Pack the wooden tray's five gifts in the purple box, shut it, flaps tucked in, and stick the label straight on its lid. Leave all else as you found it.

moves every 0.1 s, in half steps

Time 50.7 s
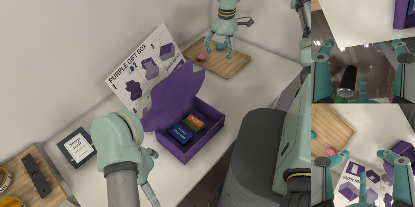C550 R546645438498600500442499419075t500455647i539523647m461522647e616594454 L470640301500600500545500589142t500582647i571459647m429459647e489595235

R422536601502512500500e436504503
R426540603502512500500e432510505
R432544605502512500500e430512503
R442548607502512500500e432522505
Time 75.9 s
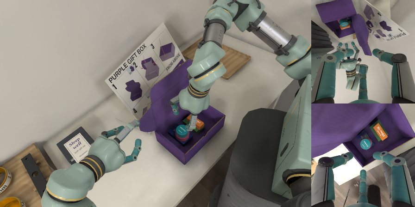C550 R505652360478597511587524456056t500464646i531518646m469518647e547584416 L463630334541541581409510541053t500535647i530483647m470483647e481624232

L500490524507488460500
L500488524507488458500
L498488524507490458500
L498490524507490458500
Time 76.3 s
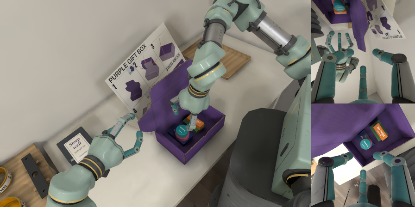C550 R505652360478597511587524456056t500464646i531518646m469518647e547584416 L462628338544524586413534535053t500535647i530483647m470483647e480628234

L498488522507492458500
L498488522505492456500
L498488522505494456500
L498490522505496458500
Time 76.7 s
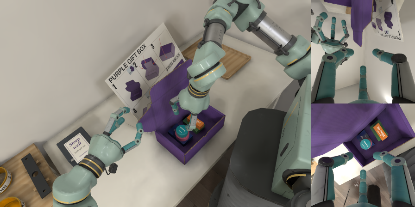C550 R505652360478597511587524456056t500464646i531518646m469518647e547584416 L461626342545509589424556533053t500535647i530483647m470483647e479632236

L498492520505498466500
L500492514504500474500
L502494508
hold
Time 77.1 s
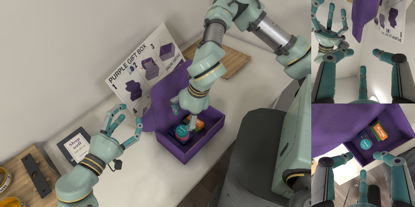C550 R505652360478597511587524456056t500464646i531518646m469518647e547584416 L461625345545500589433566534053t500535647i530483647m470483647e478635238

L504496502
L504496502500500500500
hold
B499501499
B495506492
B488516479
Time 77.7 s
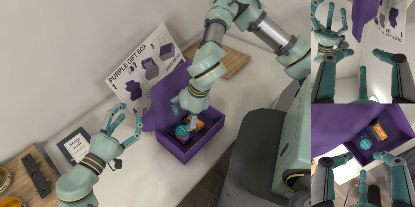C550 R505652360479597511586524455056t500464646i531518646m469518647e548584415 L461625346546500589433566534053t500535647i530483647m470483647e478635238

B479528464
B472538451
B467545442
B465549437
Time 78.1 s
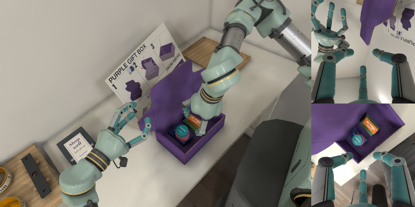C550 R515651353480597514579525444056t500464646i531518646m469518647e565584402 L469624345557500582438566543053t500535647i530483647m470483647e471635236

B465550437
L498502504 B467547441
B472540449
B478530460
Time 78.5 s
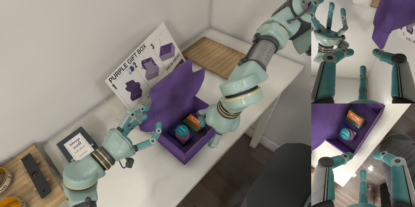C550 R524651342483597518569525432056t500464646i531518646m469518647e582584383 L477625341571500571447566553053t500535647i530483647m470483647e461635236

B486519474
hold
hold
hold
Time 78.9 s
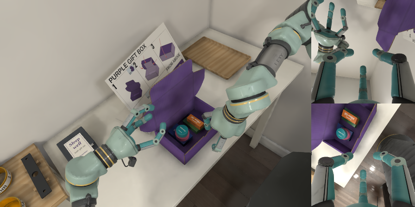C550 R527652340484597518565524428056t500464646i531518646m469518647e587585378 L480625342574500567449566556053t500535647i530483647m470483647e459635237

hold
hold
hold
hold
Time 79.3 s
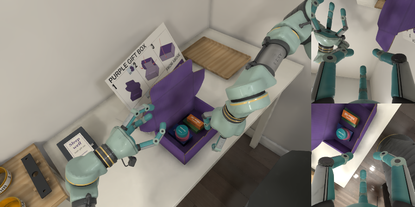C550 R527651339484597518566525429056t500464646i531518646m469518647e586584377 L480625341574500567449566556053t500535647i530483647m470483647e459635236

hold
R504498502 L504498502
R504504500 L504502500
R502516498e496520500 L504516498e500520504
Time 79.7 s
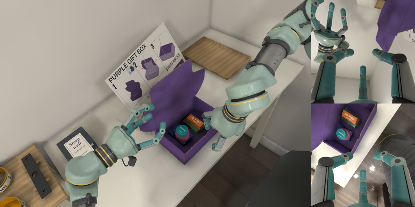C550 R527652340484597518565524428056t500464646i531518646m469518647e586584378 L480625342574500567449566556053t500535647i530483647m470483647e459635236

R502534498e496538500 L504534498e500538504
R502550500e496554502 L502550498e500552506
R502554500e496556502 L502552500e500554506
R504550500e498554502 L502548500e500550506
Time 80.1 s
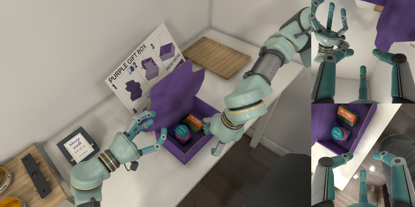C550 R527660340484597518566524428056t500464646i531518646m469518647e586592378 L480633341574500567449566556053t500535647i530483647m470483647e459643236

R504540500e500548500 L504540500e500548506
R504526500e502538498 L504526500e500538506
hold
hold
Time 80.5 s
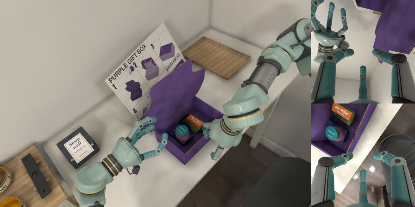C550 R527666340484597518566524428056t500464646i531518646m469518647e586599377 L480640342574500567449566556053t500535647i530483647m470483647e459650236

hold
hold
hold
L504498500
R498498506t500501500i497499499m503498499 L498498506
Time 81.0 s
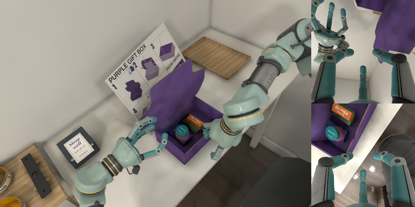C550 R527666340484597518565524428056t500464646i531518646m469518647e586599377 L480639342574500567449566556053t500535647i530483647m470483647e459650236

R488498518t500507498i491495497m510494497 L490498518
R473498536t500502499i497498499m504498499 L475498536
R459500553t500508498i490494497m510494497 L461498551
R449498565t500497502i504502502m495503502 L451498563
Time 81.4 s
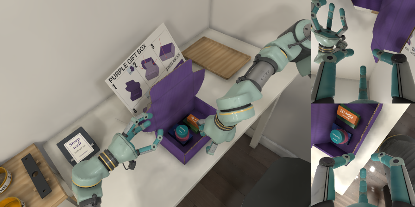C550 R522666345484597518566524428044t500469645i525515644m475514645e586600378 L475640347574500567449566556053t500535647i530483647m470483647e459650243

R445498571500498500500 L447498569500498500500
R451498563 L453496563
R461500551 L463496549
R475498532 L477496532
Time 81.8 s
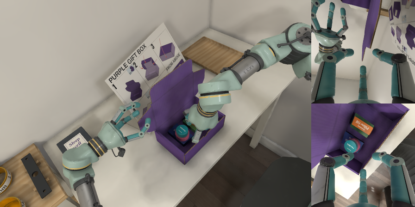C550 R512666357484597517566523429052t500466647i529517646m471517647e584603379 L466640358574500568449566555053t500535647i530483647m470483647e461648259

R488496516 L490496516
R498496504
hold
hold
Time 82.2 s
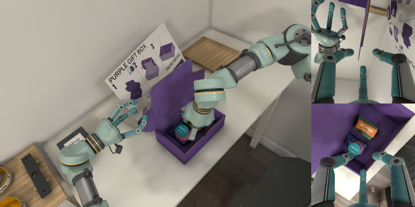C550 R510666359484597518566524429053t500466647i530517646m470517647e583603379 L464640360573500568449566555053t500535647i530483647m470483647e462647263

hold
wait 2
L508496500
hold
hold
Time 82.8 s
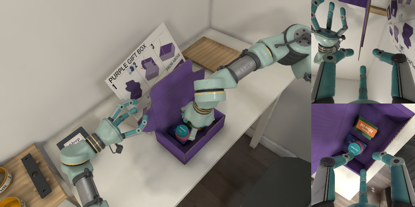C550 R510666359484597518566524429053t500466647i530517646m470517647e584603379 L464639361573500568449566555053t500535647i530483647m470483647e462647263

hold
R504510500 L528498520502500502500
R504524498 L547496543504500504500
R504536498 L561494555510500510500
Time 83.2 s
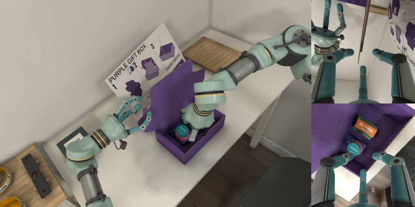C550 R511669358484597518566524429053t500466647i530517646m470517647e583604379 L469639365574500568448564556053t500535647i530483647m470483647e462648265

R504540500 L555490551516500514500
R506540496 L541488535522500518500
R508538494 L528488522524500522500
R508530492 L516490512524498522500
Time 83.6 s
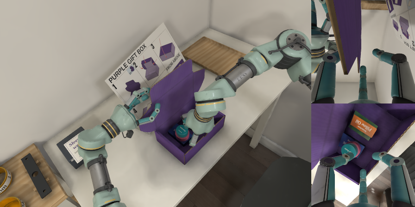C550 R511677358484597518566524429053t500466647i530517646m470517647e582608381 L475638372574500568441550564053t500535647i530483647m470483647e464648269

R508520494 L512490508522498520500
R506510496 L510492502522498518500
L510492498524498520500
L508494496526498524500
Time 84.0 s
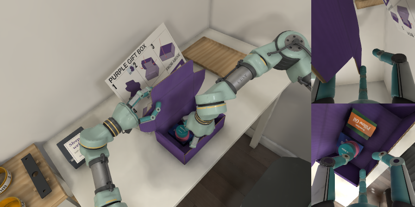C550 R512678357484597518566524429052t500466647i530516646m470516647e582610381 L476637373573500569435532569053t500535647i530483647m470483647e464649269

L508492494530498528500
Ri500502500m500503500 L508492492532496531500
L510494492532494531500
L510496490530492530500i500503500
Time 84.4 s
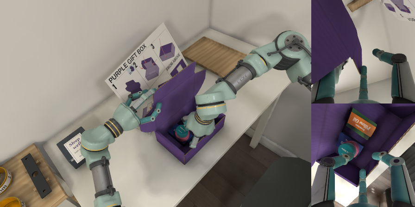C550 R512678357484597518566524429052t500466647i530516646m470516646e582610381 L477636372571500570430510571054t500535647i530479647m469484647e463651267

Ri501502501m500504501 L510498490530490530500i500504499
L510498488530488530500i500506499m502497500e493512466
Ri501503501 L510500488528486530500
L510504488526484530500i500507499m503495500
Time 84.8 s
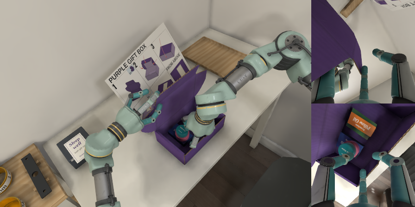C550 R512678357484597518566524429053t500466647i530517647m470517647e582610381 L479636369566500575426481564055t500535647i529477647m468487647e461652261

Ri500502500 L510506490525482532500i500508499
Ri500502500m499504500 L510508490525480534500i500509499m503494500
L510510490525480536500m504494499
L512514492523480536500i501510499m505493499
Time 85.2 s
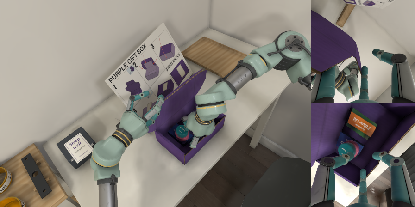C550 R512678357484597518566524429053t500466647i530517647m471517647e582610381 L479636367557500582425458551053t500535647i527479646m467486646e460656253

L512516492521480536500i502510499
L514518494519480536500i504509499m506493500
L514520494519482536500i506508500m506492501
L516524492519486538500m506493501
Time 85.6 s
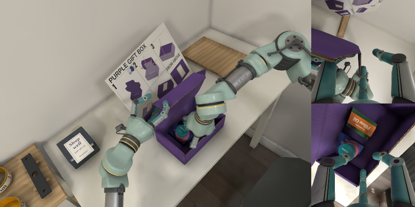C550 R512678357484597518566524429053t500466647i530518647m470517647e582610382 L481639365547500588432437537049t500535647i526487645m471482646e460658247

L514528490521492538500i507504501m505494500
Ri500501500 L514528490521498540500i508502501m503494500
L512528492519500538500i508500502
R504502498500500500500 L512524492517500534500i509499502m501493501
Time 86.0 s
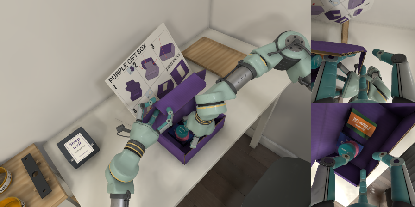C550 R512678357484597518566524429053t500466647i529518647m470517647e582610381 L483643363546500589449418526048t500535647i528488646m473483646e460662244

L510520494514500528500i509498502m500493501
Ri501501500 L506512496508500518500i508498501
Li507498501m500494500
Li506497501
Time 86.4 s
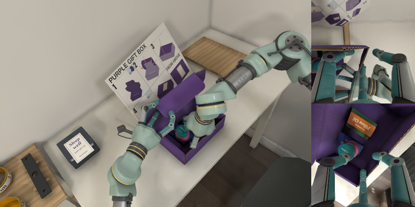C550 R512678357484597518566524429053t500466647i530517647m470517647e582610381 L484645363546500589457412522053t500535647i532485647m471482647e461664243

Lm500495500
Li504497501m500495500
Rt500505500i497498500m503500500 Lt500495500i497500500m504501500
R504500500t500506500i496498500m504498500 L498496500496500494500i494501500m504503500
R504498500t500506500i496498500m504498500 L492488500492500486500t500494500i493502500m505504500
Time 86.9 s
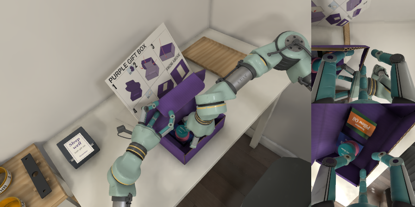C550 R512678357484597517566524429047t500470647i528515647m472516647e582610381 L483645363546500589455414523049t500530647i529484647m471484648e460664243

R502478502t500505500i496498500m504498500 L482476496486500482500t500495500i493502499m506503499
R504456504i496498500m504498500 L474466492482500484500t500499500i497501499m504501499
R520432518502494504500i499499500m501500500 L464460485476500500500t500493498i491505497m511505496
R541422535502486504500t500506498i493496498m507496498 L460460479472500516500t500487495i484509493m519509492
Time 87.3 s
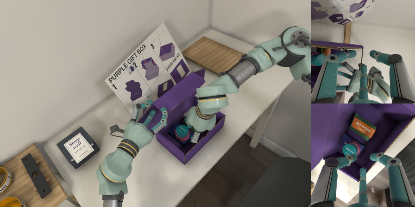C550 R513671359483597518567525430039t500474647i524514646m475514646e584606381 L478640361546508589450420533035t500525646i522487646m476488646e459657242

R563430557504478506500t500500499i498499500m502499500 L458462477470500528500t500482493i479512490m524512489
R579444569504474506500t500499500 L464466479469500532500t500504502i504498502m498497502
R587456575504472508500 L472474484469502534500
R589458575502470508500 L482482488469502534500
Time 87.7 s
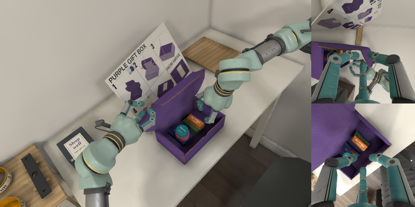C550 R526661372475596516576530443035t500474646i522513646m478513646e603602388 L471636357542533584466420549028t500524646i519489645m481489645e459642242

R585456577502470508500 L488490490469500532500
R579454579504468508500 L490492490469500532500
R561450581504466508500 L492496492469500532500
R537448583506464508500 L494498496469502534500
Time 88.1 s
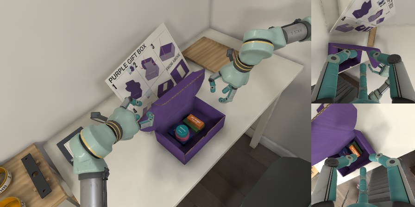C550 R539652386467594512585535460036t500474647i522513646m478513646e625604394 L469636355534556576481425564035t500526647i523487646m478487646e461629246

R509446580506462510500 L496502500469500532500
R483444576506460510500 L500504502469500532500
R463444573506460510500 L504508508469500532500
R451444569506460510500 L508512514469500534500
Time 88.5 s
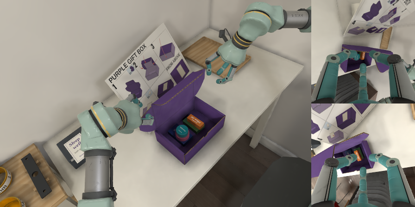C550 R535643400459591506590541483036t500474647i522513646m478513646e628605395 L468638356522575563495437577035t500526647i523487646m478487646e464618252

R445456565504464510500 L514518522469500534500
R445474555504468510500 L516522526471500532500
R451506535504478506500 L516520524476500526500
R464526513 L514514518482500520500
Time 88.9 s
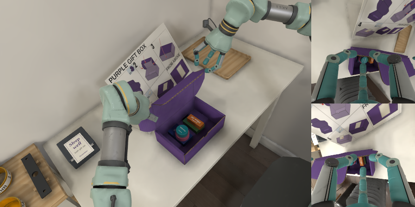C550 R525640409455589499589545500036t500474647i522513646m478513646e619606394 L470642361507587549505451587035t500526647i523487646m478487646e470610263

R480526500 L510506508488500512500
R492512496 L506500502
L502498498
hold
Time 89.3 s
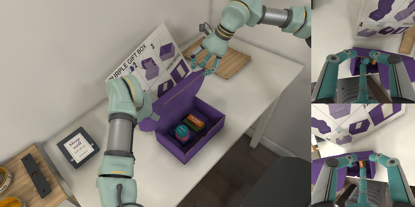C550 R523642409454589500589546500036t500474647i522513646m478513646e617608395 L470643361504589545507455589035t500526647i523487646m478487646e472607266

hold
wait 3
R500498496 L500498496
hold
hold
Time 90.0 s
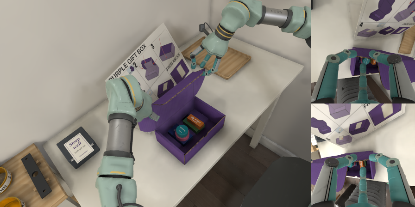C550 R523643409454589500589546500036t500474647i522513646m478513646e616608395 L470643361504589545507455589035t500526647i523487646m478487646e472608266

hold
hold
R500510500498502500500 L500508500
R498522502496504498500 L496522502498500498500
R496534504494504496500 L494534504496500496500
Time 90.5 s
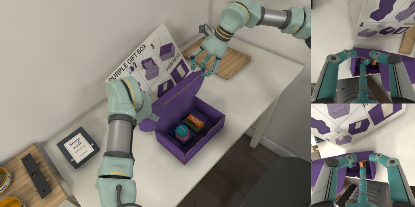C550 R522644409455589499589545499036t500474647i522513646m478513646e616609395 L470645361504589545507455589035t500526647i523487646m478487646e471609266

R494538506492504496500 L494538504496500494500
R494540506492504496500 L494538504496500494500
R496536506492508498500 L494534502496498494500
R498524504488518500500 L494522500498486490500
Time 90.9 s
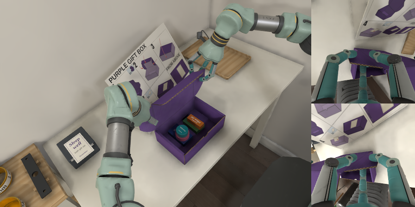C550 R521651411457590496590543495036t500474647i522513646m478513646e614613396 L468651362507590543505457590035t500526647i523487646m478487646e470613268

R502510504482530500500 L496510498498474484500
R504500502478536502500 L496500498500466480500
R504498502476538502500 L496498498498464478500e500504504
R506498500476540502500 L496498496498462478500
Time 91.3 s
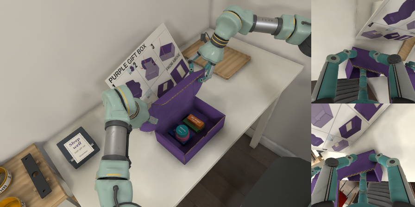C550 R521654412456589494587541471036t500474647i522513646m478513646e614615397 L467654363510590543483458589035t500526647i523487646m478487646e469614268

R506498500476540502500 L498498494498462478500
R510498496478540502500 L502498492498464478500
R512500492476538500500 L506500488498464478500
R514500488476538500500 L508500486498464478500
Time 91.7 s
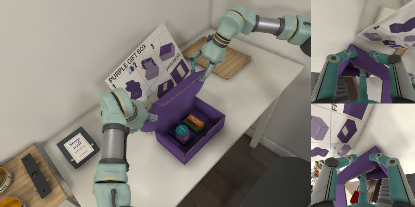C550 R522654412454588492576535445036t500474647i522512646m477513647e617616398 L467654362512588545458464583036t500526647i523488646m478486646e469615266

R514500486476538500500i500502500 L510500484498464478500
R512500484476540502500 L510498486496464478500
R512500482476540504500e520506504 L512498486496464476500i499498500m499502500
R510500480480540508500i500504501m501497500 L514500486500464478500
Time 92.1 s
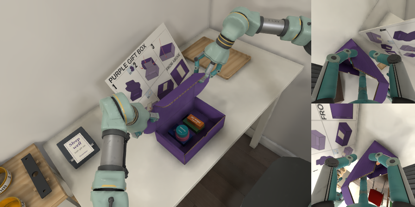C550 R524654409451587490559525423037t500474647i523511646m477515647e621618399 L469654359514587546435472571036t500526647i524489646m478485647e467616263

R510498480482540510500i499504501 L516500486504462480500i498496501m500503500
R508500480482540512500 L516500486506462482500m500504500
R508500480482540514500i498504500 L516498488508462482500i497495501
R506502478482540516500i498504500m500497499 L516500490510462482500
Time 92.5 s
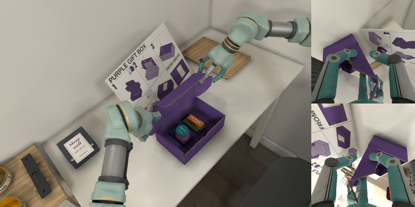C550 R526654407445583493540519410037t500474647i524512647m478514647e628620400 L471654358513585552420478556037t500526647i524488647m477486647e465618257

R504500476482540518500i498504500m500496499 L518500492512462480500i497496500m500504499
R502500476480538520500i498504500 L520500492514462480500m501504499
R500500476480538520500m501497499 L522500494514464480500m501504499
R498502478480534520500 L522502494514464480500m501504499
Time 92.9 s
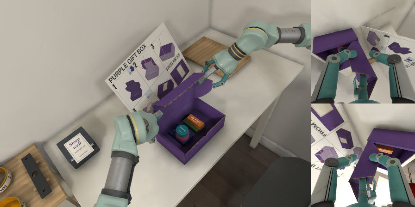C550 R526655403434575499512509401036t500474647i523513647m477512647e634623401 L474654357509578561406486531036t500526647i522487647m477487647e463621251

R496500480482530518500 L522502496516466478500
R498500484488518512500m502499499 L522502498516468478500i498497500
L518502500514472480500i498497500m502502499e494516486
R500498496 L514498500510482488500e498506494
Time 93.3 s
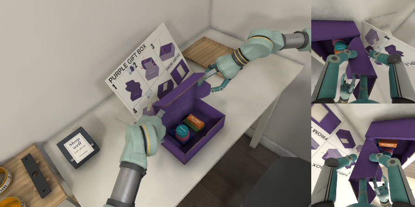C550 R525655400429570503498502400036t500474647i522513646m477512647e637626402 L478655357505571570401496511036t500526647i522487647m476488647e462624247

Li499496499m502502498
Lm503502498
Ri499502501m502500499
hold
Rt500504500i496499500m501500499 Lt500495500i496500501m501500500
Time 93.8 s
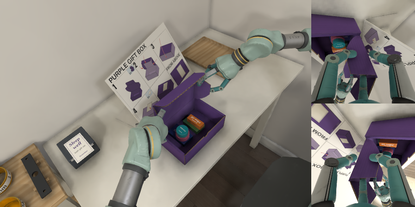C550 R525655400429570502498502400036t500474647i522513647m477513646e637626402 L478655357504570572400498507036t500526647i523487646m477487646e462624247

R500498496504498500500t500505500i495497500m501500500 L502498498500502502500t500494500i497501501m500499501
R500498494506496498500t500505500m500500501 L504498498498504504500i497502500m499499500
R500498490510490496500t500505500i495497500m499500500 L508500498496510508500t500494500i495502500
R500500488512486496500t500505500i494498500 L510500498496514512500t500494500i495502500
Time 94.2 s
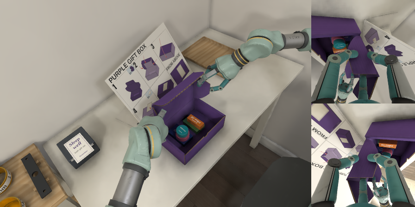C550 R525655400429571503501505400029t500480647i519509647m477513647e636625402 L479655357504571571401496510030t500519647i521490646m477487646e462624247

R500500488514484494500t500505500i494498500 L512500498496516514500t500494500
R502502486514482494500t500505500i493499499 L514500496496518516500t500494499i495501500
R502500486514482492500t500505500i493499499m500501500 L514502496494518516500t500494499i495501500
R502500486516480492500t500505500i493499499 L514502496494520516500t500495500i494500500
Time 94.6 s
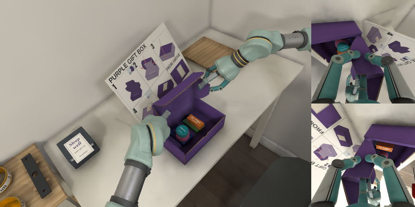C550 R526656398432573502512513402022t500486647i514505647m477513646e635624401 L481656356505573568403487521021t500512646i516494647m477486646e463622248

R502498486516480492500t500505500 L514500496494520516500t500496500i494500500
R504500486516480492500t500505500i494499500 L512500494496520516500t500496500i494500500
R504500486514482492500t500505500i494499500 L512500492496518516500t500495500i494500500
R504502486514482494500t500505500i493499500 L512502492496518516500t500501500i494501500
